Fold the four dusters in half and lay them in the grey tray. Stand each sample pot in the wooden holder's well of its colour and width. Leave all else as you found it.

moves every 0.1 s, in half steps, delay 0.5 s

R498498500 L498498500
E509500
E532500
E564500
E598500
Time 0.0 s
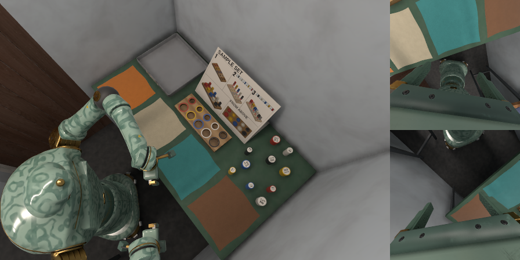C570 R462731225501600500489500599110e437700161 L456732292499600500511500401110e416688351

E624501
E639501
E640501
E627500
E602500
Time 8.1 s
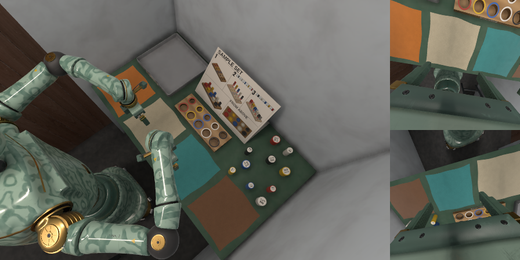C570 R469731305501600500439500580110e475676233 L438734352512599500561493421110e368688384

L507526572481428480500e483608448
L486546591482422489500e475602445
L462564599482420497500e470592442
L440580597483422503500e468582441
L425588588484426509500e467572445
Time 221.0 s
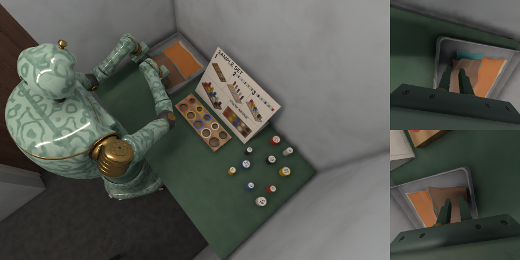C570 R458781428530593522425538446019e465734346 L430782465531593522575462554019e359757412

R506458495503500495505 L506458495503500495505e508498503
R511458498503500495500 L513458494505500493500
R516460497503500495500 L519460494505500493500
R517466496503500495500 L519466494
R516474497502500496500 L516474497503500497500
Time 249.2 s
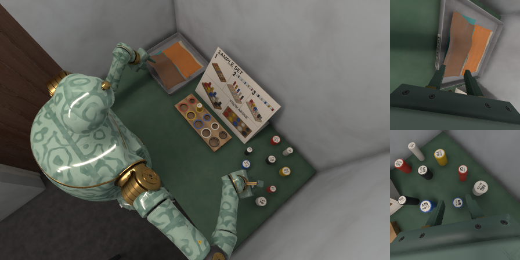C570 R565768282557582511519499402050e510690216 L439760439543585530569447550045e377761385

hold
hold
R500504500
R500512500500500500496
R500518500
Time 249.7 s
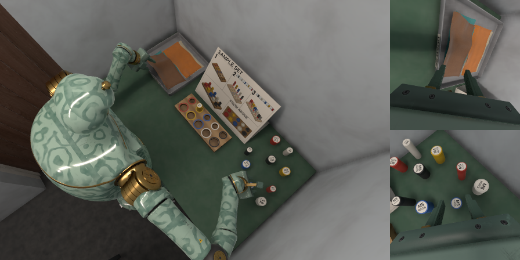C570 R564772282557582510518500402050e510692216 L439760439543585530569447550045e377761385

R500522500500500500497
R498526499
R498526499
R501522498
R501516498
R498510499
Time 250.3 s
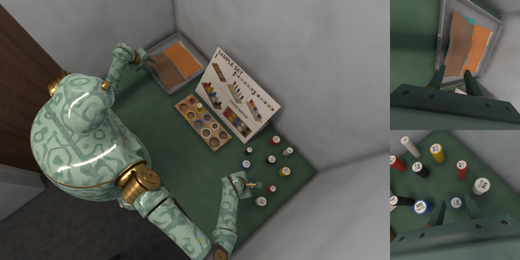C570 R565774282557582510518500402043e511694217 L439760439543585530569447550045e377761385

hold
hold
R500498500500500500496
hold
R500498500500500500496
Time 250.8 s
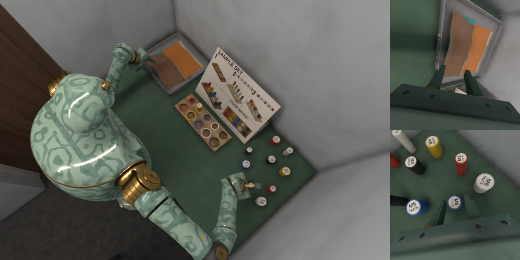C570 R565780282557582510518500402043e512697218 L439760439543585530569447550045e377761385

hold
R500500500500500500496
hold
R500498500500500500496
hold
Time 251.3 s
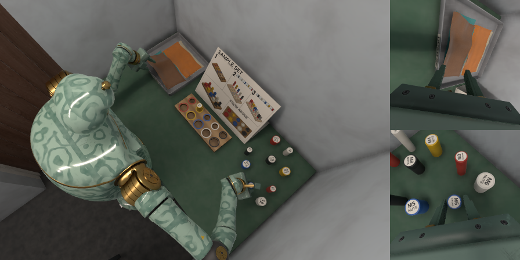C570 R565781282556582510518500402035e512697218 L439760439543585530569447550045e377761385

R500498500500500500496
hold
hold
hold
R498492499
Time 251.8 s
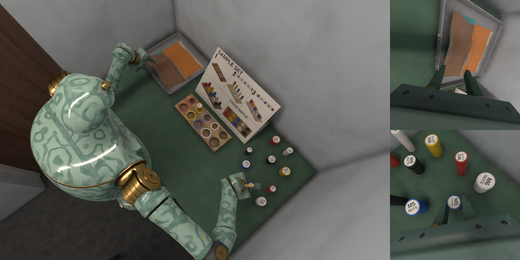C570 R565781282556582510518500402029e512697218 L439760439543585530569447550045e377761385

R498486499
R500478500
R500472500
R497464501
R496460505
R493456512500498500500
R490456522500496500500
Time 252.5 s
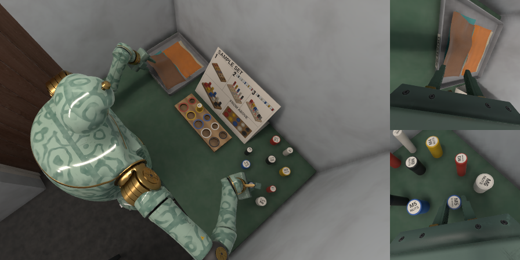C570 R565778282556582510518500402029e511695218 L439760439543585530569447550045e377761385

R482464536502494501500
R474472548502492501500
R470486553500490500500
R471494555500490500500
R471500555500490500500
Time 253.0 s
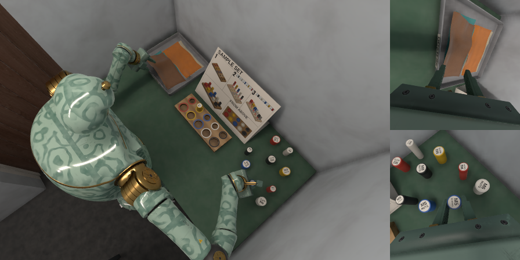C570 R563768285556582511520499402029e510691216 L439760439543585530569447550045e377761385

R471500555500490500500
R468500556500490500500
R468500556500490500500
R468500558502490501500
R467500560502490501500e517534540
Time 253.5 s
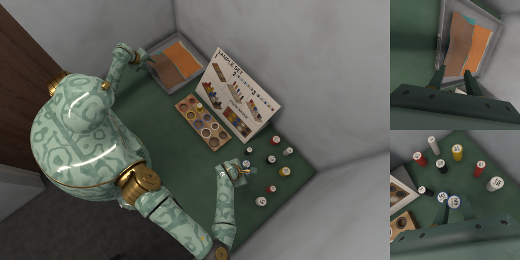C570 R556764298555582516528500404029e514697221 L439760439543585530569447550045e377761385

R467500560500492500500e519534547
R469498561500492500500
R467500560500490500500
R467500560500490500500
R466500562500490500500
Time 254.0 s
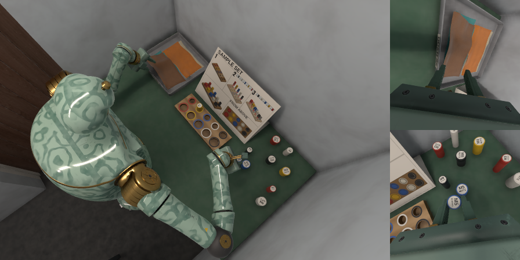C570 R547764314553582521537500407029e518707230 L439760439543585530569447550045e377761385

R466500562502490501500
R466498562502490501500
R467498560500490500500
R465500560500490500500
R465500560502490501500
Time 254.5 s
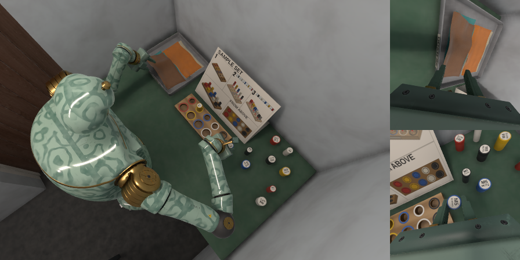C570 R538764330551582525545500410029e521717244 L439760439543585530569447550045e377761385

R467500560502490501500
R468500558500490500500
R468498558501492498500
R468498558501492498500
R468500556500490500500
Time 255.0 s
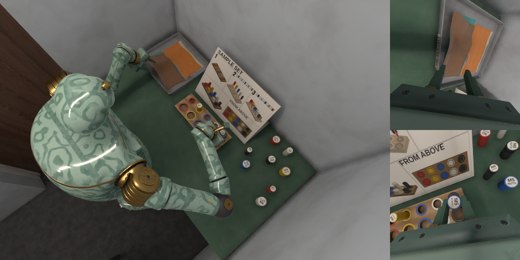C570 R529764347548582530553500415029e522724260 L439760439543585530569447550045e377761385

R469500555502490501500
R472502552502490501500
R474508548500492500500
R477516538500494500500
R483522528502494501500
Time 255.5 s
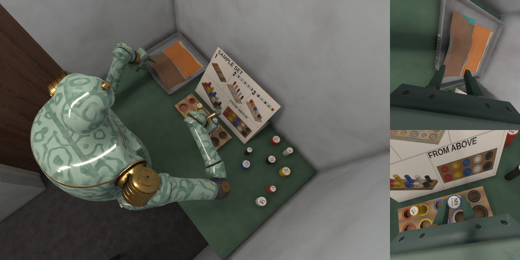C570 R521764362546582534560500420029e520729275 L439760439543585530569447550045e377761385

R491526514
R496526505
R498522499
R498516499
hold
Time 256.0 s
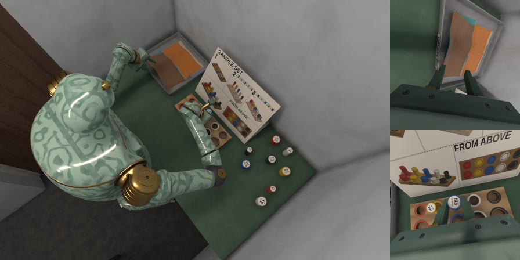C570 R514768375543582538565501424029e517731285 L439760439543585530569447550045e377761385

hold
hold
R501502498
R501506498
R501510498
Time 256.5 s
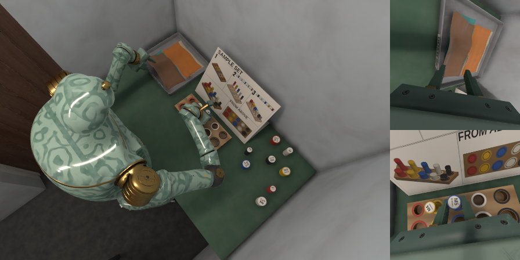C570 R514773375543582538566501424029e516733285 L439760439543585530569447550045e377761385

R501510498
R501508498
R500506500
hold
R498500499498500499500
hold
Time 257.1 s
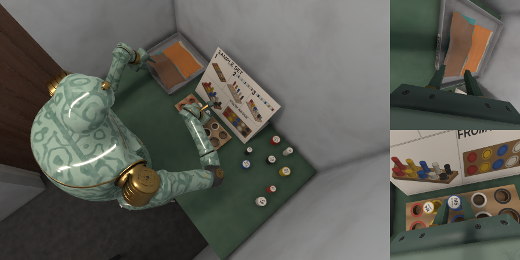C570 R514774375543582538565501424029e515733285 L439760439543585530569447550045e377761385

hold
hold
R500500500
R498502499
R498506499
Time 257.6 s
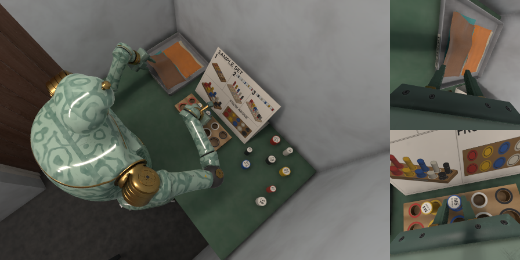C570 R514775375543582538565500424029e515733285 L439760439543585530569447550045e377761385

R498508499
R500508500
R500506500
R500506500
R499506497
R499508497
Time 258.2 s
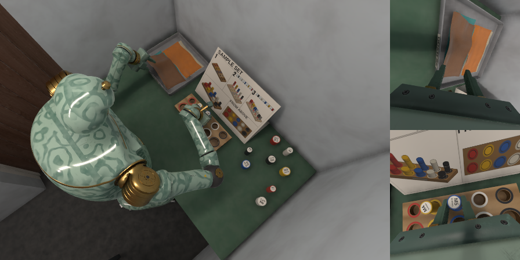C570 R514777375543582537565500424029e515734285 L439760439543585530569447550045e377761385

R500506500
R500498500
hold
hold
hold
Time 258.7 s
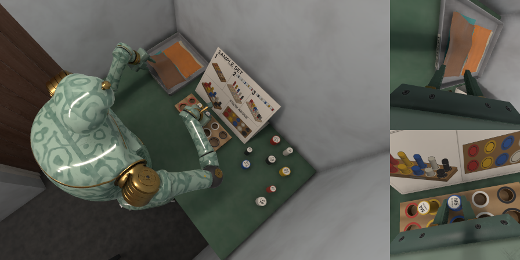C570 R514778375543582538565500424029e514734285 L439760439543585530569447550045e377761385

hold
hold
R500500500500500500513
hold
hold
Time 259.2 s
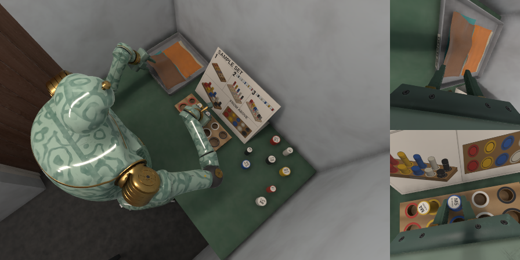C570 R514778375543582537565500424029e515734285 L439760439543585530569447550045e377761385

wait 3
R498492499
R498486499
R500480500
R500474500
R500468500
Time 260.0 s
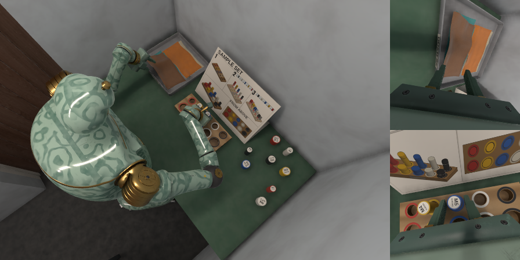C570 R514778375543582537565500424042e514734285 L439760439543585530569447550045e377761385

R501464498
R508464490500502500500
R514466480500504500500
R523476468500506500500
R532486461500506500500
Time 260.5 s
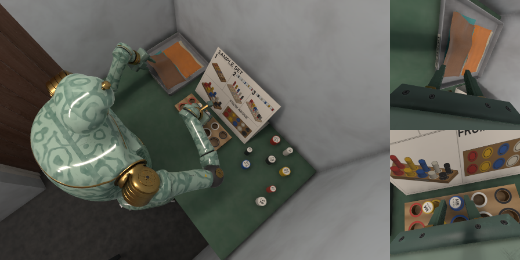C570 R514772375543582538566500424042e516733285 L439760439543585530569447550045e377761385

R534494455500506500500
R535498451500508500500
R536500449500508500500
R536498449500508500500
R536498449500508500500
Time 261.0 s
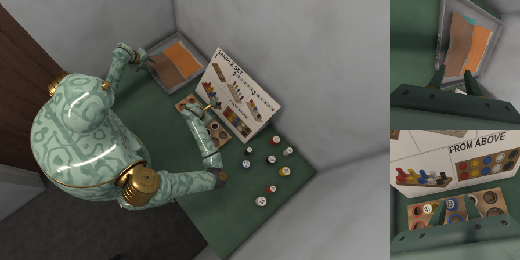C570 R519765368544582536563500422042e519729280 L439760439543585530569447550045e377761385

R538500450500508500503
R538500450500508500500
R537498448498508499500
R537498446498508499500
R537498446500510500500
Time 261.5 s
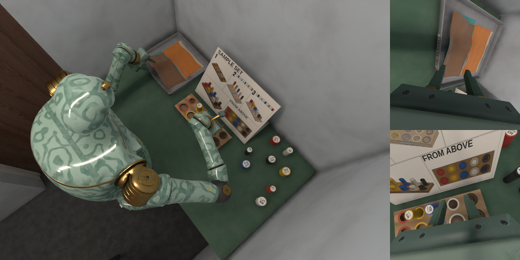C570 R530765354547582533556501417043e522726266 L439760439543585530569447550045e377761385

R539500446501508498500
R539500446500508500500
R539500446500508500500
R539498446500508500503
R540498444498508499500
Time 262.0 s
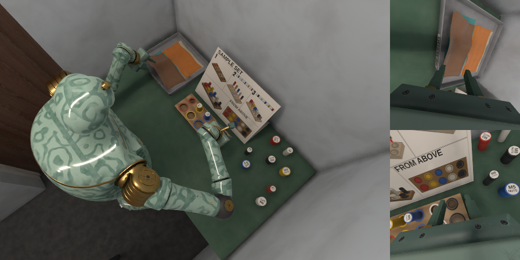C570 R539765341549582529550501414045e522720253 L439760439543585530569447550045e377761385

R540498444498508499500
R539498446500508500500
R539498446500508500500
R539498446500508500500
R539500446501508498500
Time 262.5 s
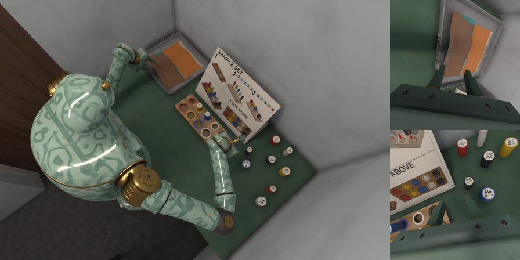C570 R550765327551582525544500410048e521713240 L439760439543585530569447550045e377761385

R539500446501508498500
R539498446500508500500
R539498446500508500500
R539498446500510500503
R541498447498508499500
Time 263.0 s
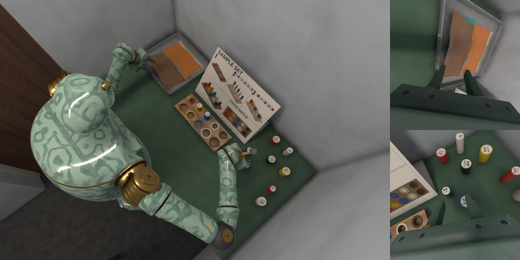C570 R561765313553582522537500407048e518706230 L439760439543585530569447550045e377761385

R540498449498508499500
R540498449500508500500
R540498449500508500500
R539500453500508500500
R536500456500508500500
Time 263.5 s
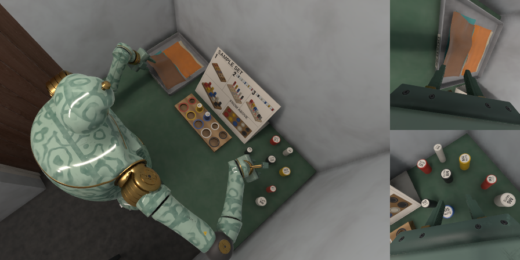C570 R572765298555582517530500405051e516700224 L439760439543585530569447550045e377761385

R534500459500506500500
R534502461501506498500
R530508466501506498500
R523514472
R514516484498502499500
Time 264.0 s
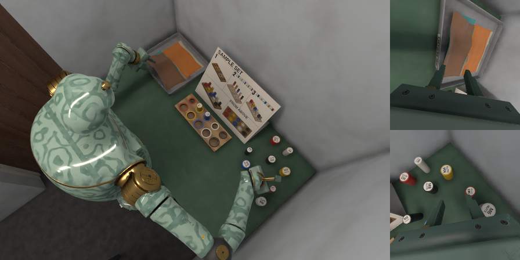C570 R583766286556582513523500403051e514696221 L439760439543585530569447550045e377761385

R507516494
R500516500500502500500
R498514499
R498508499
hold
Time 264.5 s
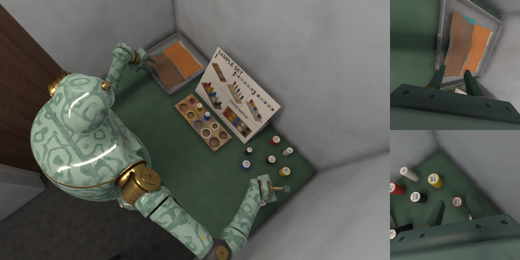C570 R590769278557582511519500402051e514696221 L439760439543585530569447550045e377761385

R500500500
hold
R500500500
R499506502
R499514502500500500495
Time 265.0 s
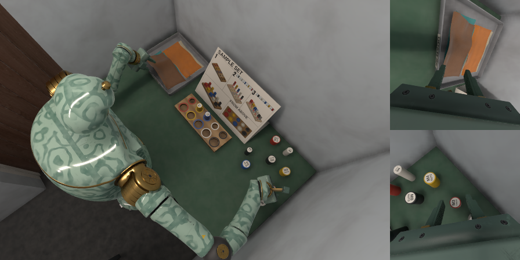C570 R590771278557582511518500402051e514698221 L439760439543585530569447550045e377761385

R500520500
R500524500
R499524502
R500524500500500500496
R500522500
R499518502
R500508500
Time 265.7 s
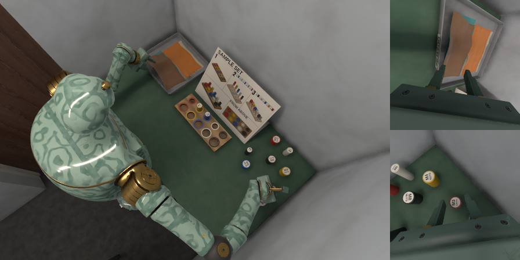C570 R590776278557582511518500402046e515700223 L439760439543585530569447550045e377761385

hold
hold
R498500499500500500496
hold
R500498500500500500496
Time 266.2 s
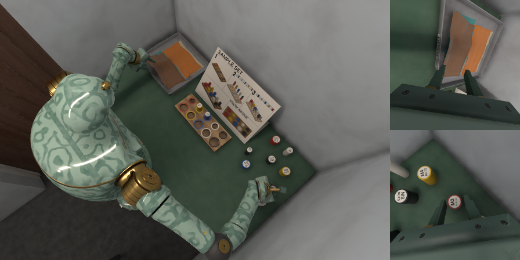C570 R590781278557582511518500402042e515703224 L439760439543585530569447550045e377761385

hold
R500498500500500500496
hold
R500500500500500500496
hold
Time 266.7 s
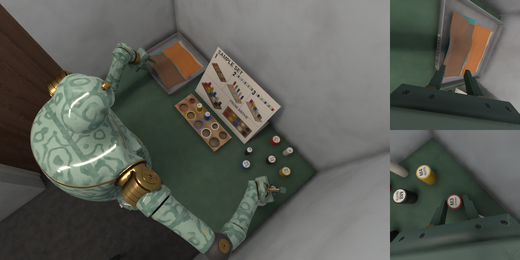C570 R590781278557582511518500402034e515703224 L439760439543585530569447550045e377761385

R500500500500500500496
hold
hold
R500494500
R500488500
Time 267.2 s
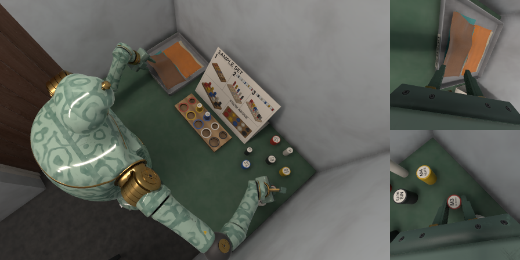C570 R590781278557582510518500402029e515703224 L439760439543585530569447550045e377761385

R500480500
R498476499
R498472499
R499468502
R499462502
R497458501
R497456503
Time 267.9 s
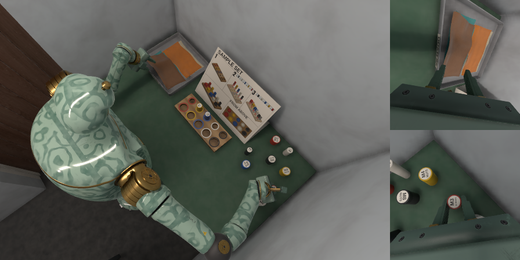C570 R590777278557582511518500402029e515701223 L439760439543585530569447550045e377761385

R495456507
R487456517500496500500
R479458528500494500500
R469470538500492500500
R464484546500492500500
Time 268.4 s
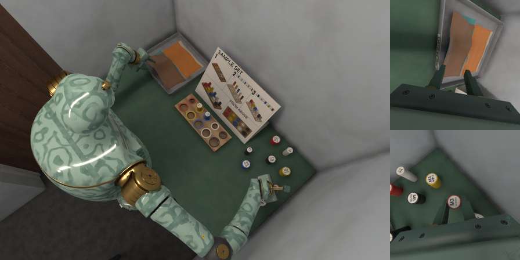C570 R590767279557582511518500402029e514697221 L439760439543585530569447550045e377761385

R462494550500492500500
R462498550499492502500
R463500548502492501500
R460500549502490501500
R460500551500490500500
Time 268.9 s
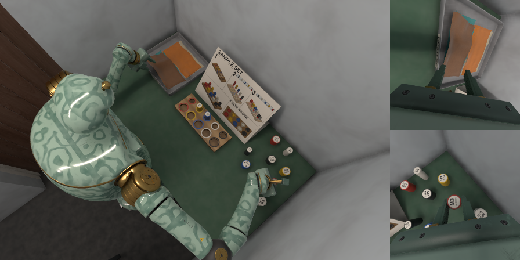C570 R584759286556582513523500403029e514694220 L439760439543585530569447550045e377761385

R459500553500492500500
R460500551500492500500
R459500553500490500500
R456500554500490500500e515518529
R456500554500492500500
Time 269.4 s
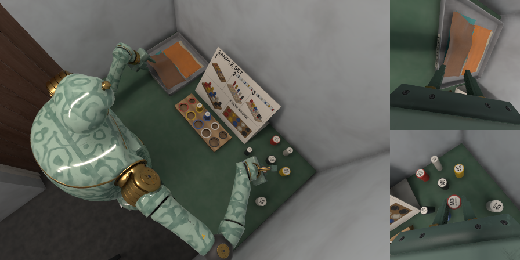C570 R572758301554582518532500405029e516699224 L439760439543585530569447550045e377761385

R458498555500492500500
R456500556502492501500
R456500556502492501500
R456500556500490500500
R456500556500490500500
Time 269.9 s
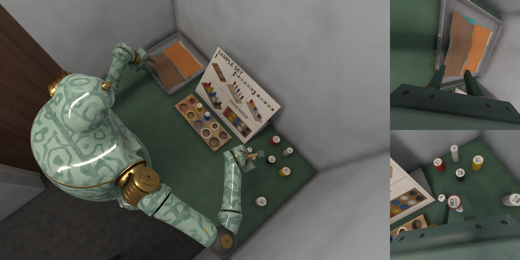C570 R562759314553582522539500408029e519704231 L439760439543585530569447550045e377761385

R456500556500492500500
R456498556500492500500
R456498556500492500500
R454500555500490500500
R454500555500490500500
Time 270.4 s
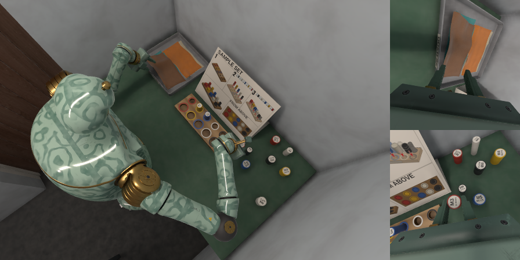C570 R550759329551582527546500411029e522712241 L439760439543585530569447550045e377761385

R455500558500492500500
R456500556500492500500
R456500556502492501500
R456498556502492501500
R456500554500490500500
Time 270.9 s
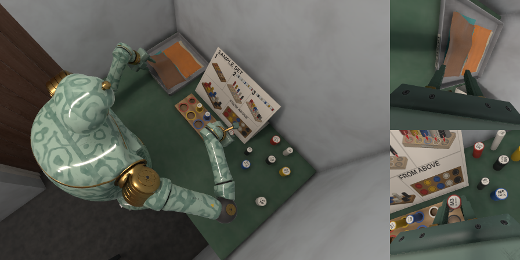C570 R538758344549582531553500415029e524719256 L439760439543585530569447550045e377761385

R456500554500490500500
R456500554500492500500
R456498554500492500500
R459500553500490500500
R460500551502490501500
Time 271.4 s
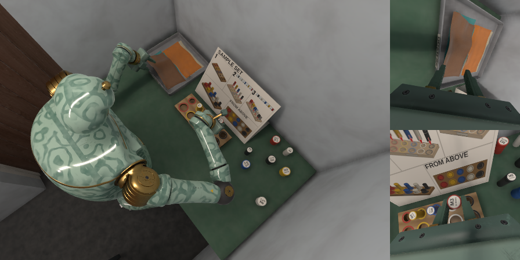C570 R526759359546582534560500420029e523724272 L439760439543585530569447550045e377761385

R458498550502492501500
R458498550500492500500
R460500549500490500500
R461500547502490501500
R462498545502492501500
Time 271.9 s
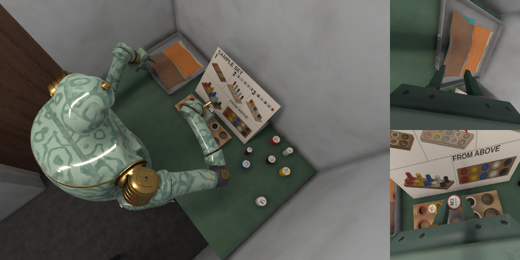C570 R515759374543582538566500425029e520727287 L439760439543585530569447550045e377761385

R464498546500492500500
R465500542500492500500
R468500539500492500500
R470504536502492501500
R473510533502494501500
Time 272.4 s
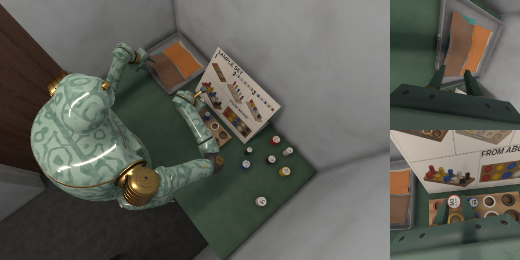C570 R504759387540582541572500430029e514727300 L439760439543585530569447550045e377761385

R477520528500496500500
R481526523500496500500
R487528512
R495528502
R498526499500498500500
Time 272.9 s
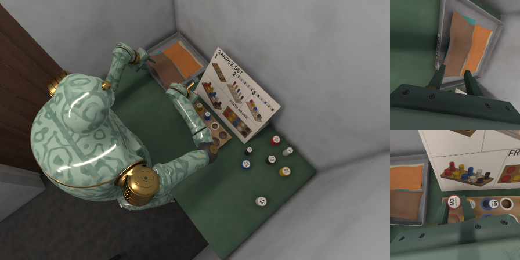C570 R495761398537582544576500436029e509727309 L439760439543585530569447550045e377761385

R500522500
R500518500
R498516499
R499512497
R499510497
